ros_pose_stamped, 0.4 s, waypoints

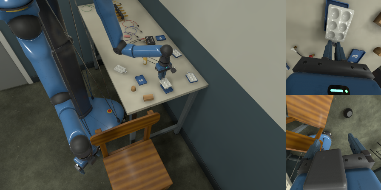R 495 -404 59, 0 0 -100, 0 -100 0, 94. L 485 296 54, 0 0 -100, -48 -88 0, 14. Base. Camera 825 -522 1000, -30 52 -80, 83 56 6
right_pose: {position: {x: 0.4952, y: -0.4037, z: 0.0589}, orientation: {x: 1.000, y: 0.000, z: -0.001, w: 0.000}}
right_gripper: {position: 0.0940}
left_pose: {position: {x: 0.4846, y: 0.2965, z: 0.0543}, orientation: {x: -0.969, y: 0.248, z: -0.002, w: 0.001}}
left_gripper: {position: 0.0141}
base: {forward: 0.0000, left: 0.0000, turn_left: 0.000}

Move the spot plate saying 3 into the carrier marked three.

right_pose: {position: {x: 0.4944, y: -0.4038, z: 0.0593}, orientation: {x: 1.000, y: 0.000, z: 0.000, w: 0.000}}
left_pose: {position: {x: 0.3604, y: 0.2855, z: 0.0554}, orientation: {x: -0.966, y: 0.259, z: -0.010, w: 0.004}}
left_gripper: {position: 0.0000}
